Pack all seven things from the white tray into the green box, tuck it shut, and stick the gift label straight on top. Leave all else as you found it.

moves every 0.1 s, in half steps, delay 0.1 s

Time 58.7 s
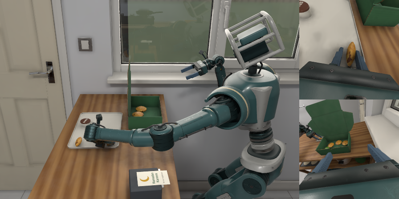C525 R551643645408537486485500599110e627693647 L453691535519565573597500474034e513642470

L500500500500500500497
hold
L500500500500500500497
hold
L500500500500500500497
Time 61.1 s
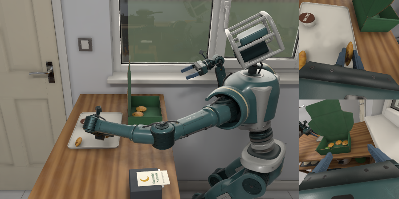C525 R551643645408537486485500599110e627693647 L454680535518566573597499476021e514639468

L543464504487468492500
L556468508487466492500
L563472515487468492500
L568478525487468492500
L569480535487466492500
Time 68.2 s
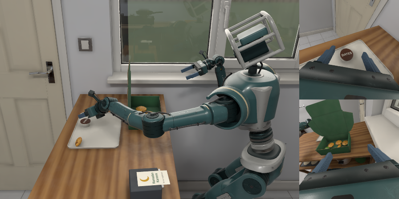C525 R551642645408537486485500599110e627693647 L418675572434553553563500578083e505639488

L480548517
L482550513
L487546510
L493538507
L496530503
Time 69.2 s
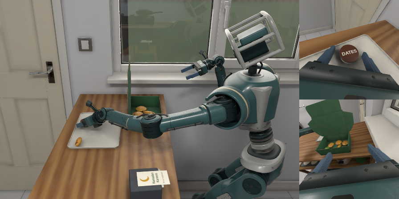C525 R551642645408537486485500599110e627693647 L414689576434553553563500578083e504645496

L500500500500500500496
hold
L500500500500500500496
hold
L500500500500500500496
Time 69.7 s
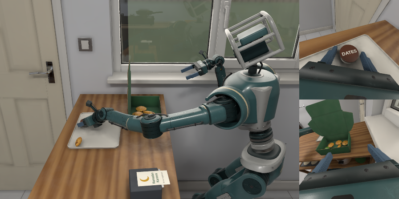C525 R551643645408537486485500599110e627693647 L414689576434553553563500578071e504645496

hold
L500500500500500500496
hold
L500500500500500500496
hold
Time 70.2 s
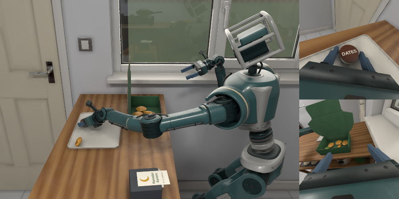C525 R551643645408537486485500599110e627693647 L414689576434553553563500578060e504645496

L500500500500500500496
hold
L500500500500500500496
hold
L500500500500500500496
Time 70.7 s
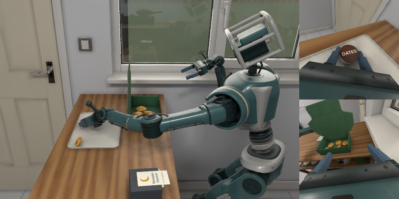C525 R551643645408537486485500599110e627693647 L414689576434553553563500578053e504645496

hold
L500498500
L500490500e500490498
L500480500e499486496
L500466500e501482492
L500458500
L500460500
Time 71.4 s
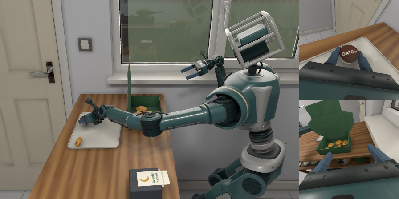C525 R551643645408537486485500599110e628693646 L414684575434553553563500578053e503643495

L500470500
L500486500
hold
hold
L505488493496506501500
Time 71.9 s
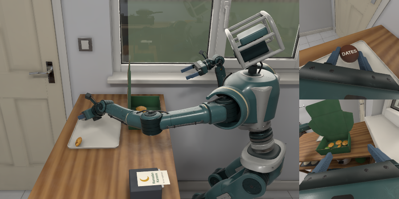C525 R551643645408537486485500599110e628693646 L414679575434553553563500578053e503641494

L514476484494514499500
L529464462490520497500
L547464443488524498500
L561464429486526498500
L570468424486526498500
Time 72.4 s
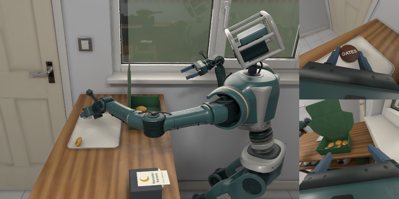C525 R551643645408537486485500599110e628693646 L421672567443558558574505568053e505637485

L576472425486526498500
L581476428488526498500
L587478431485526496500
L592480437485526496500
L597482446485528496500
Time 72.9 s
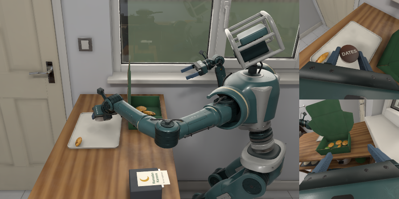C525 R551643645408537486485500599110e628693646 L444665547459568561588511546053e519633460

L603484453485530496500
L607486469483530496500
L611488486481532497500
L608490507481534497500
L605492526481534495500
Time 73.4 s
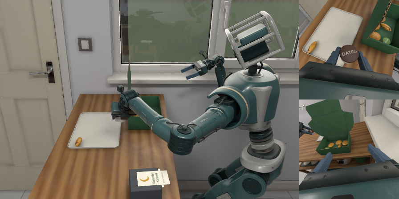C525 R551643645408537486485500599110e628693646 L469661540476576560597513522053e528631451

L595498547481532495500
L588500566481532497500
Re500502500 L576504580483530496500e443494556
L565504588485528496500
L553506593488526498500
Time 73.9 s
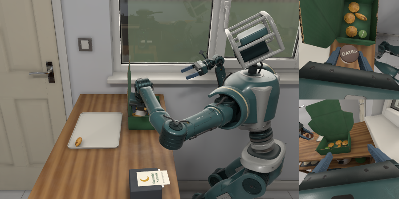C525 R551643645408537486485500599110e627693646 L492661558496586550599510490053e518630461

L546510597488524498500
L536514600488524498500
L530516601488524498500
L524522600488524498500e461488614
L520528598488524498500e472490615
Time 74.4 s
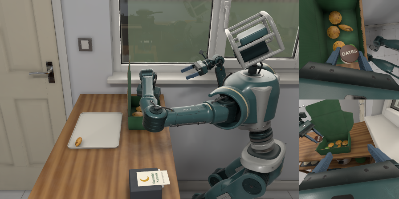C525 R551643645408537486485500599110e627693647 L501664582508591540595506469053e506630483

L514536583488524498500e482500603
L511548563488524498500e490514586
L507562537492516499500
L505572520
L503572508
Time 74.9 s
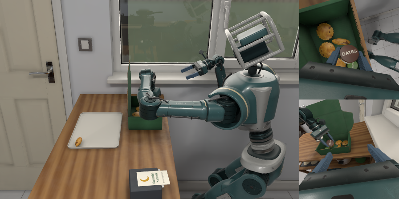C525 R551643645408537486485500599110e627693647 L504677598516595529588500452053e501631508

L500560502
L497544494
L492530487
L489520481
L491520481498500500510
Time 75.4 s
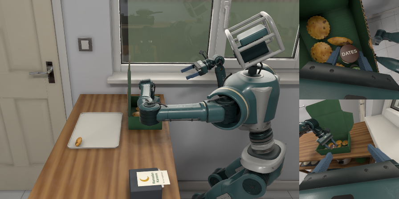C525 R551642645408537486485500599110e627693647 L503689597515594530588501452053e501637506

L494518489
hold
hold
hold
hold
L500484500
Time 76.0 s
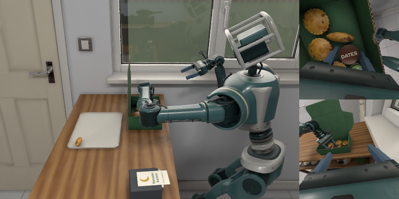C525 R551643645408537486485500599110e627693647 L503691596515595529588500452063e501638505

L500464500
L500438498
L501418494502498500500
L499414476508490499500
L493422450514480500500
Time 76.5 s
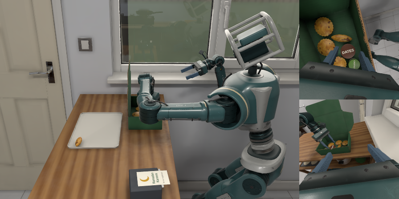C525 R551643645408537486485500599110e627693647 L503677595515594530588501453063e501633505

L486438425518476499500
L484452411518476498500e530490383
L476466402514480498500
L472472403512482498497
L466480402512482498500
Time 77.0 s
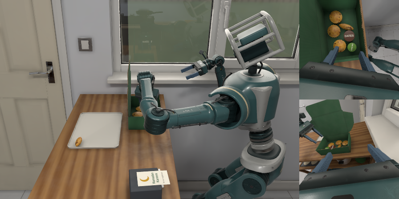C525 R551642645408537486485500599110e627693646 L498663574508589546596506472063e507630480

L460484403512482498500
L452488404512482498500
L447490408512484498497
L441492411512484500500
L435494414512482500500
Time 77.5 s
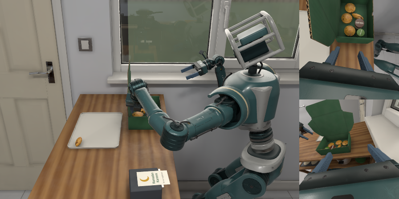C525 R551643645408537486485500599110e627693646 L487659549501583556599507489057e522631456

L428498419512482498500
L419500425512482498497
L412504434512482500500
L407508440512480500500
L402512451512480500500
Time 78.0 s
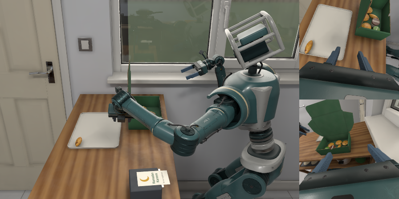C525 R551642645408537486485500599110e627693646 L467659529491576565600507506054e531631449

L397514460512482500496
L393518473514480500500
L391522483514480500500
L391526497514480500500e447508554
L392532509514480500500e444508564
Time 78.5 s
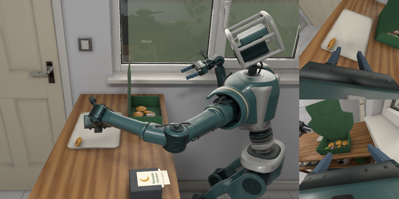C525 R551642645408537486485500599110e627693646 L440664520480567571597505523050e523633456

L404538521514478500500
L417542526512478500500
L443540524510482499500
L470532518508488499500
L490518512
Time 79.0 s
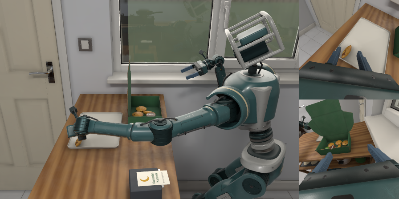C525 R551643645408537486485500599110e627693647 L419675525468560574592500540050e511638472

L497506505502498502500
hold
hold
L500500502
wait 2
L500500502
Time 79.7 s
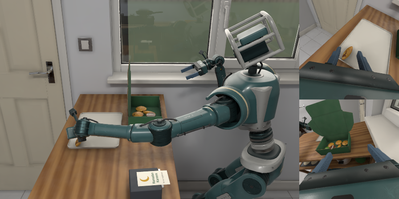C525 R551643645408537486485500599110e627693647 L419675525467559574591500541050e511638473

hold
L500500502
hold
hold
L497510506
L494520515
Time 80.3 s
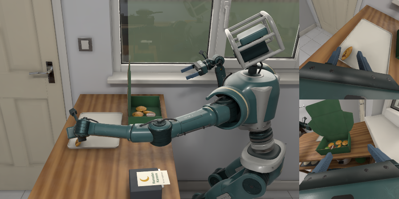C525 R551642645408537486485500599110e627693647 L418676526467559574591500541050e511638473

L491536523500502500500
L490544528
L489548526500502500500
L493546519
L495538511
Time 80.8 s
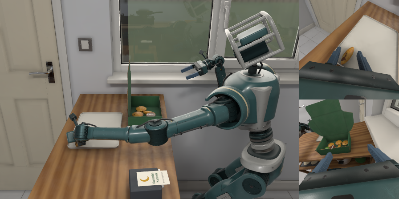C525 R551643645408537486485500599110e627693647 L416685531468558575592500539050e508642480

L497530505
L498516502
hold
L500500500
L500500498500500500497
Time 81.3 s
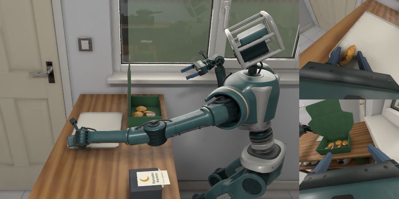C525 R551642645408537486485500599110e627693647 L416691533468558574592500539050e507645483

hold
L500500500500500500497
hold
L500500500500500500497
hold
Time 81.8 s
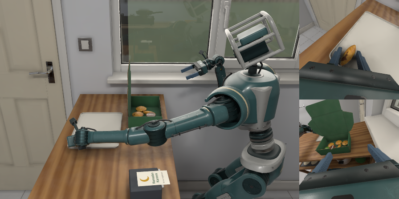C525 R551643645408537486485500599110e627693647 L416691533468558574592500539041e507645483

L500500500500500500497
hold
L500500500500500500497
hold
L500500500500500500497
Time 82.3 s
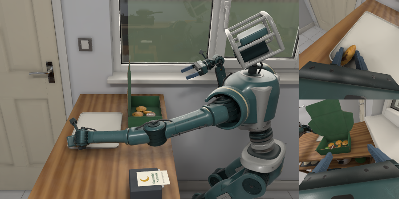C525 R551643645408537486485500599110e627693647 L416691532468558574592500539035e507645483

hold
L500500500500500500497
hold
L500500500500500500497
hold
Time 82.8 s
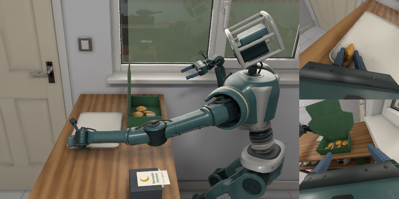C525 R551643645408537486485500599110e627693647 L416691532468558574592500539027e507645483

L500500500500500500497
hold
hold
L500500500500500500497
hold
hold
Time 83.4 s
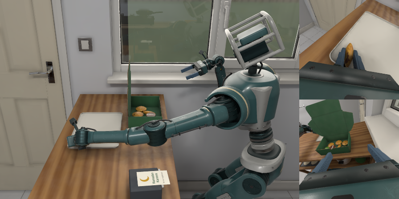C525 R551643645408537486485500599110e627693647 L416691532468558574592500539023e507645483

L500498500
L500490500
L500480500
L500466500500500500497
L500458500500500500496
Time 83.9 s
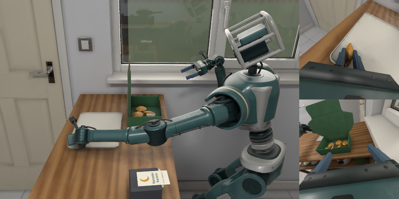C525 R551643645408537486485500599110e627693647 L416688532468558574592500539022e507644482

L500460500500500500508
L500472500
L500486500500500500508
hold
hold
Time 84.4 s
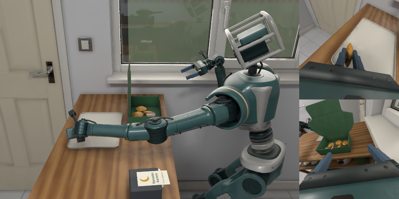C525 R551643645408537486485500599110e627693647 L416681532468559574592500540021e507641480

hold
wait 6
L507486495498500498500
L519474489493498495500
L545464478491496493500
L573464470489496491500
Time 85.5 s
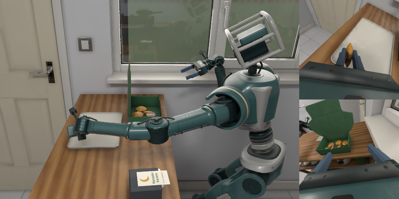C525 R551643645408537486485500599110e627693647 L418677531468561572591500541021e508639477

L592468467487494492500
L604474475487494492500
L609480489486494490500
L611484499486496490500
L611486513486496490500
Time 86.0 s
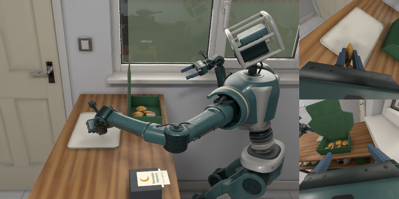C525 R551642645408537486485500599110e627693647 L443670526469571563589498546021e524633455

L609488527486494490500
L603488544486494490500
L595490555484494490500
L586492567484494490500
L579494576486494490500
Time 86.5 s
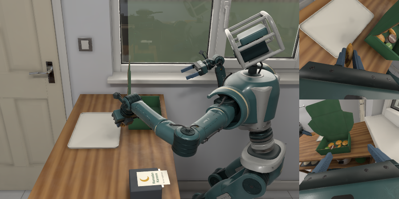C525 R551642645408537486485500599110e627693647 L471667538472582550585497552021e530632449

L572494583488496490500
Re500498500 L565494588489496491500e440492561
L557494593487494492500
L550494596487494492500
L544498599489494491500
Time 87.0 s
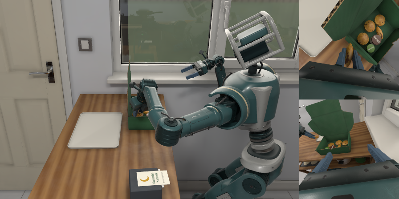C525 R551642645408537486485500599110e627693646 L488665561477589539583497556021e514630467

L540498599489494491500
L536498600489494493500e452482622
L532500602489494493500e463478626
L527502605489496491500e474482629
L525504606489496491500e485482627
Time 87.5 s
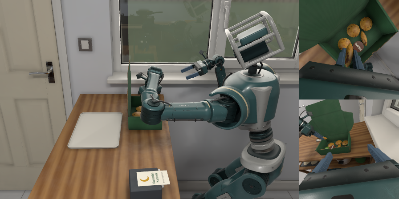C525 R551642645408537486485500599110e627693647 L496665585481594530579497561021e503626492

L521506606489494491500e498484628
L517508605487492492500e508492632
L515512605484492490500e519498635
L514522599482492488500e531502633
L509540576482492488500e533512608
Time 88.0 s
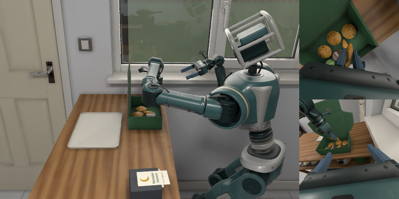C525 R551642645408537486485500599110e628693646 L501667613488598516575498566021e503624526

L501556550484492490500e529522579
L494568527e515526538
L492574513e504534518
L494568503
L500554498
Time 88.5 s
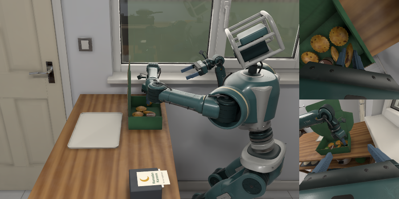C525 R551642645408537486485500599110e628693646 L500683623494600506572500569021e509629544

L507536491
L512524484
L516520484500500498500
L514518486498500498513
L509512491
